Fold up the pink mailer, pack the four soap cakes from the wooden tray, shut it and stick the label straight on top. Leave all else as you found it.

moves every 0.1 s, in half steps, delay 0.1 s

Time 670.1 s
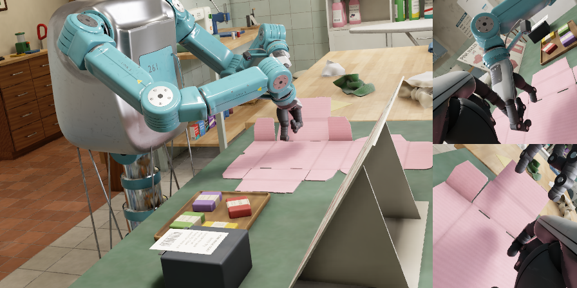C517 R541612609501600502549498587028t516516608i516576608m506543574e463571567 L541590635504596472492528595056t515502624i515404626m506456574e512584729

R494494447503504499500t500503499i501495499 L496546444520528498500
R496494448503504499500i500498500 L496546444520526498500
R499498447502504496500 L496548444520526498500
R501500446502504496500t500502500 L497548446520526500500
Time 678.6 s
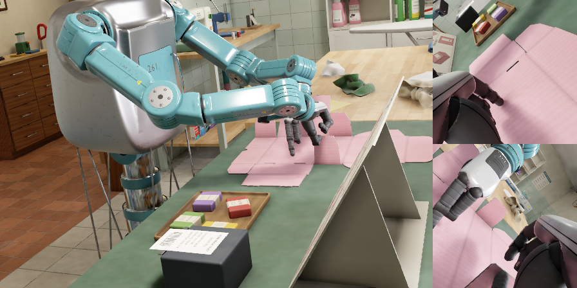C517 R560611597530594518551468580010t519531604i518568608m506543574e466571571 L544622624500600500529500596063t516506624i515400625m506456574e517578706

R518542538488500508500t500496503 Lt497493501
R514544528491500507500t499497502 Lt499492501i500505501m500500499
R510540517 Lt499489502i500510502m500500497
R508534512t499499500 Lt499487502i500512502
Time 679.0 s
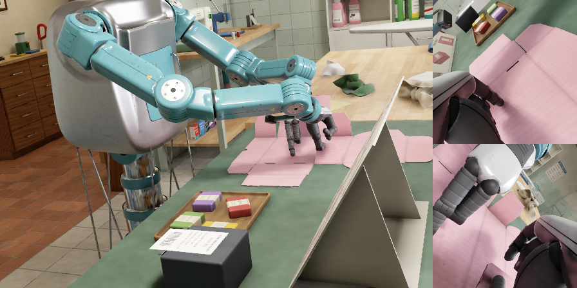C517 R563619605525596510553478582014t518526607i518568608m506543574e472569579 L544622624501600500529500596063t516507624i515401626m506456574e517578706

Lt499487502i500510502m500500497
R504508502 Lt499488502m500500497
Lm500500497
Lm500500497
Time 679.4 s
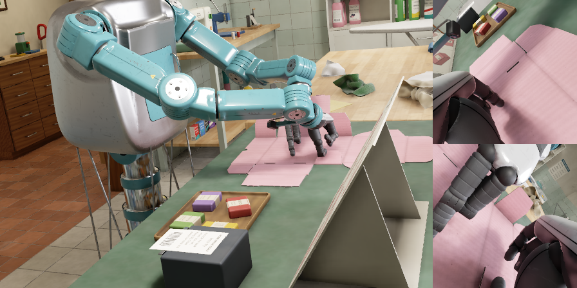C517 R564623606524597509553479582015t517525607i518568608m506543574e473569581 L544622624500600499529501596063t516507624i515402626m506456570e517578706

Rt499500500 Lt499487502m500500497
hold
Rt500501499 Lm500500497
R498482488503496503500
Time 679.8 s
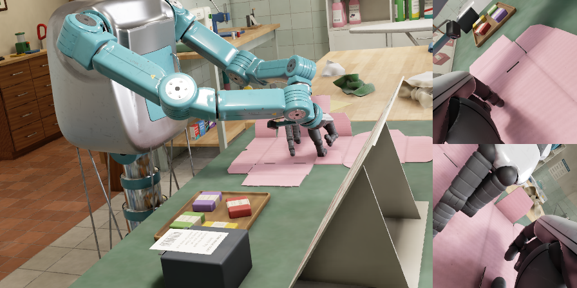C517 R564623607524597509553479582015t517525607i518568608m506543574e473569581 L544622624500600499529501596063t516507624i515402626m506456566e517578706

R492442468505490509500
R479414452506486511500 Lm500499498
R466414444507484514500
R447436442505486513500
